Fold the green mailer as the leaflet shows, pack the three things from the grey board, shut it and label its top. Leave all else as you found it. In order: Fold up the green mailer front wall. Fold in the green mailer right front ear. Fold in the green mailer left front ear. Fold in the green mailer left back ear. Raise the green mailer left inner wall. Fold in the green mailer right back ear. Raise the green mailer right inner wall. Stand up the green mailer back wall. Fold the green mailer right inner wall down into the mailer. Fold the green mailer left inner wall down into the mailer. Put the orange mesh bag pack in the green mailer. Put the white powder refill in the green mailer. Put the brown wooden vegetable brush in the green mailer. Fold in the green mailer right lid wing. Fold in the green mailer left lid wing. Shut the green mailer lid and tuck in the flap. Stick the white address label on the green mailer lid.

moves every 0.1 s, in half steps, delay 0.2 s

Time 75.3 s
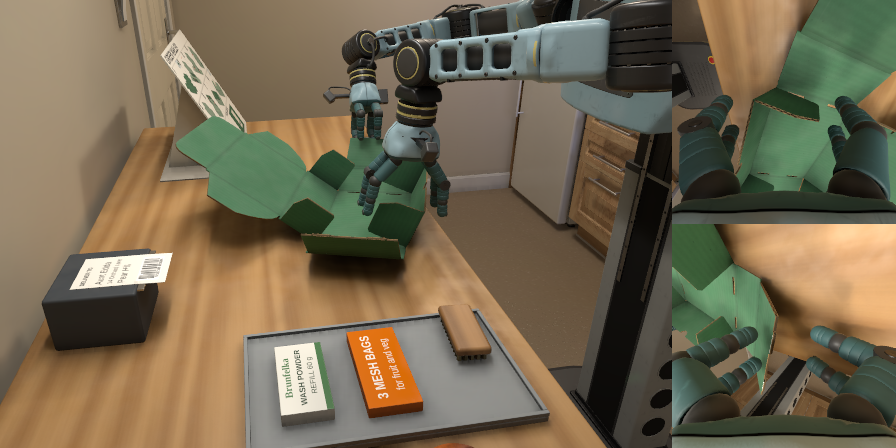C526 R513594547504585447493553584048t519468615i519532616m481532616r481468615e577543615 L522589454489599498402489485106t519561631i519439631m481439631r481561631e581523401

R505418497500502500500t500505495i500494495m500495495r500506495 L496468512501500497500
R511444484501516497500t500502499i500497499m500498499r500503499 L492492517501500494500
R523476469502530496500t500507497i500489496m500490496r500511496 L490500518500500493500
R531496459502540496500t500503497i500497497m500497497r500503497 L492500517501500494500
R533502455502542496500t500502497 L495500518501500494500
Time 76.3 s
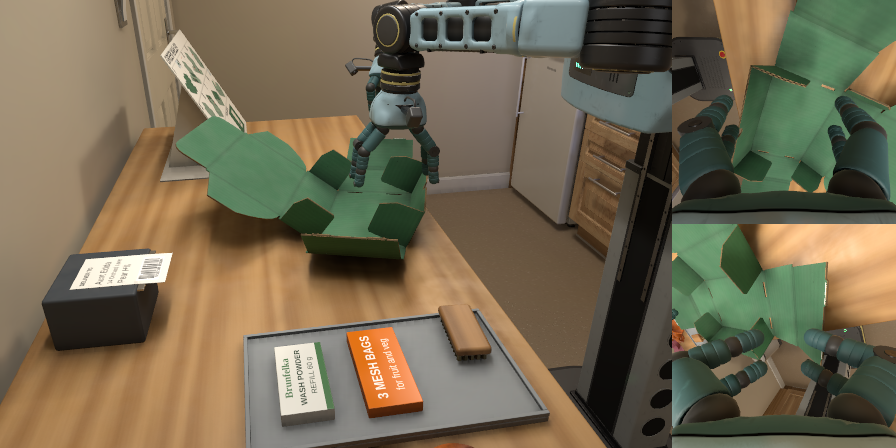C526 R521580536487586451528550582033t519476609i519525610m481525610r481475609e580537618 L519580461497600499401497484106t519561631i519439631m481439631r481561631e576519408

R532502454502544496500 L494500516
R532502454502544496500i500502501m500502501
R532502454502544496500 L500500504
R533502455503544498500
R533502455505544497500e450512456
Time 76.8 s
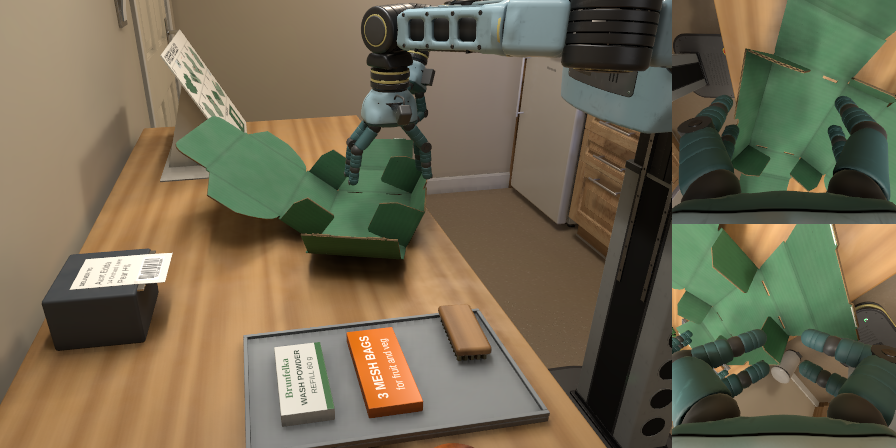C526 R528580526474588460556547568029t519477609i519523609m481523609r481477609e577538616 L517580464500600500401500484106t519561631i519439631m481439631r481561631e573520413

R532504454504546495500e446510452 L502498499
R532504454502546496500
R532504454502544496500
R530504455503544498500
R529506453504544495500
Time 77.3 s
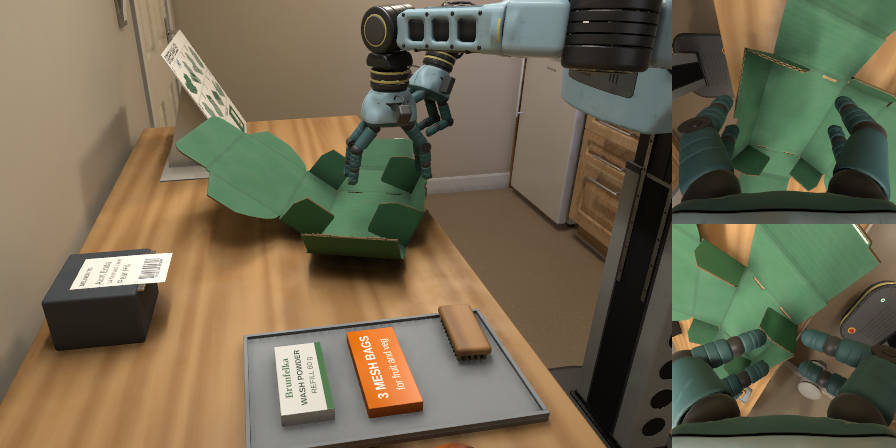C526 R534582516464590474577544545029t519477609i519523609m481523609r481477609e566541607 L517580465500600500401500484106t519561631i519439631m481439631r481561631e573520413

R525508451504544495500
R521512451504544495500
R514516451503544498500
R508520452503544498500e471510414
R503524453503544498500e473490417
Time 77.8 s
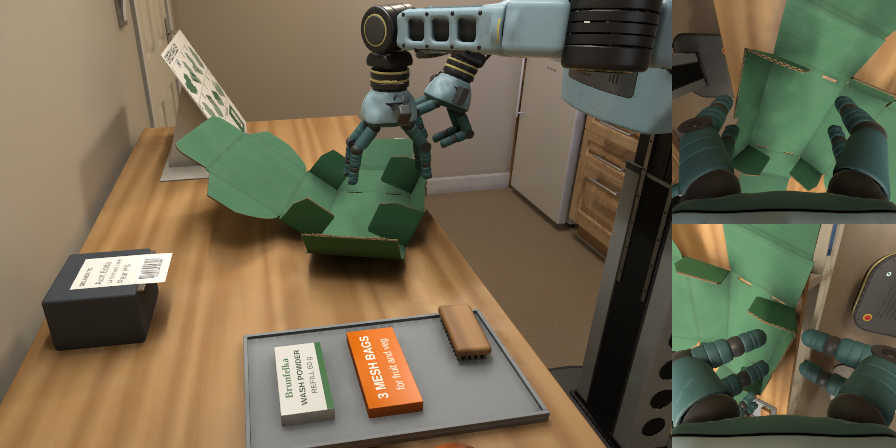C526 R539584505461592490590540517029t519477609i519523609m481523609r481477609e555544588 L517580464500600500401500484106t519561631i519439631m481439631r481561631e573520413

R500526455502544496500e477472422
R498524459503542498500e483476428
R497516473502528499500e492490453
Re498498478 L503500501
hold
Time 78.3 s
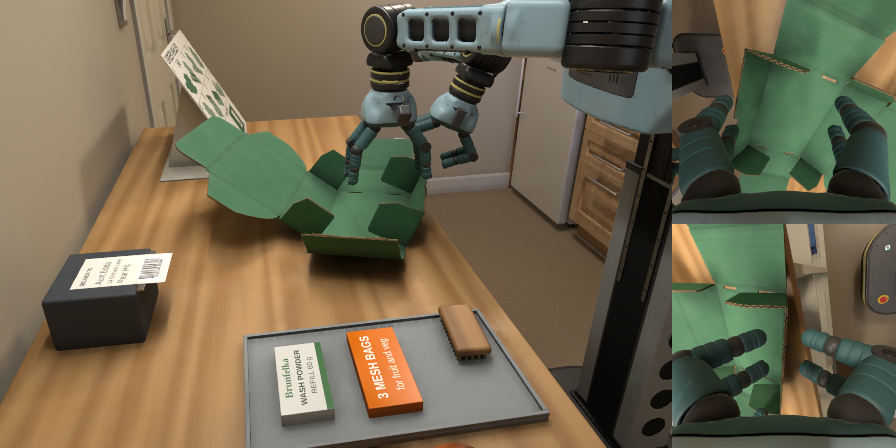C526 R539589495462592506591538487029t519477609i519523609m481523609r481477609e549542569 L517580464500600500401500484106t519561631i519439631m481439631r481561631e573520413

R503498501
hold
R500502500t500501500i500499500m500499500r500501500
R492522503t500503498i500496498m500496498r500504498
R483546504500502500500t500503500i500497500m500497500r500503500
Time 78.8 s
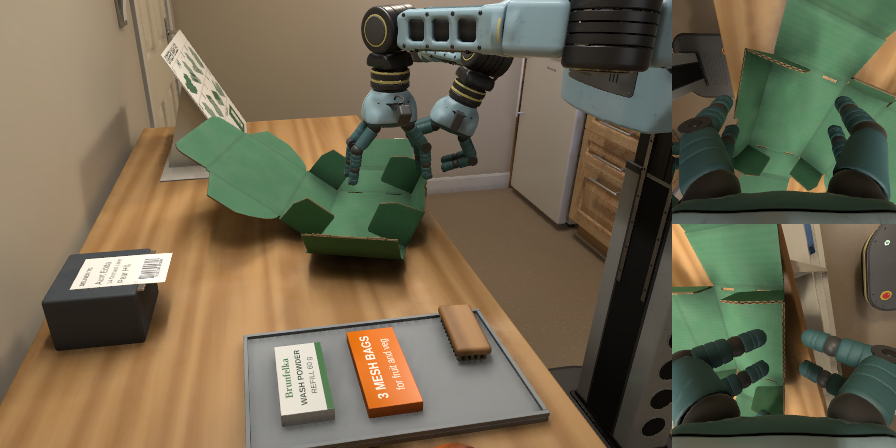C526 R539590494462592507591538484029t519477609i519523609m481523609r481477609e548542566 L517580464500600500401500484106t519561631i519439631m481439631r481561631e573520413

R477560505t500503498i500496498m500495498r500505498
R475560506t500499501i500501501m500501501r500500501
R483540504t500500501i500500501m500500501r500500501
hold
R501504502
